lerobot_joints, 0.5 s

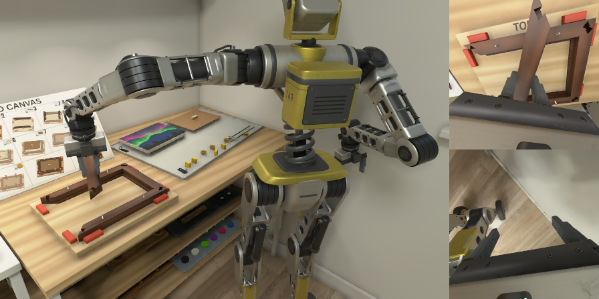R joints -52 12 5 135 0 -85 0, 113 -307 -16, -1 -20 -98, 11 -97 20, 110. L joints 82 126 -111 88 97 -62 153, 72 657 115, 0 0 -100, 23 -97 0, 29. Torso joints 484. Base. Camera -822 446 637, 86 -21 -46, -22 -98 4
{"right_j1.pos": -52.0, "right_j2.pos": 11.8, "right_j3.pos": 5.3, "right_j4.pos": 135.1, "right_j5.pos": 0.0, "right_j6.pos": -85.0, "right_j7.pos": -0.2, "right_grip.pos": 100, "left_j1.pos": 81.5, "left_j2.pos": 126.2, "left_j3.pos": -110.9, "left_j4.pos": 87.9, "left_j5.pos": 96.9, "left_j6.pos": -62.4, "left_j7.pos": 152.6, "left_grip.pos": 27, "t1.pos": 483.7, "forward.pos": 0.0, "left.pos": 0.0, "turn_left.pos": 0.0}

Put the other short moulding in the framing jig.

{"right_j1.pos": -52.0, "right_j2.pos": 11.8, "right_j3.pos": 5.3, "right_j4.pos": 135.1, "right_j5.pos": 0.0, "right_j6.pos": -85.1, "right_j7.pos": -0.2, "right_grip.pos": 100, "left_j1.pos": 83.4, "left_j2.pos": 126.1, "left_j3.pos": -114.6, "left_j4.pos": 75.5, "left_j5.pos": 102.2, "left_j6.pos": -61.9, "left_j7.pos": 161.7, "left_grip.pos": 0, "t1.pos": 483.7, "forward.pos": 0.0, "left.pos": -0.1, "turn_left.pos": 0.0}
